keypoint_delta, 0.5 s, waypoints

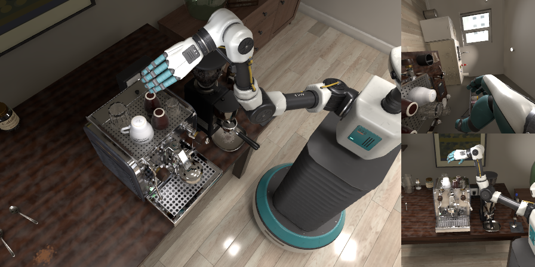R -96 592 548, -74 66 8, -34 -28 -90, 75, tips 15 2 124, 21 92 126, 4 92 125, -12 93 122, -27 94 107. Camera 1176, 2 84 54, 100 -3 0

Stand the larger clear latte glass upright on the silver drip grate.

R413605440511448574487500566t500500500i500500500m500500500r500500500l500500500
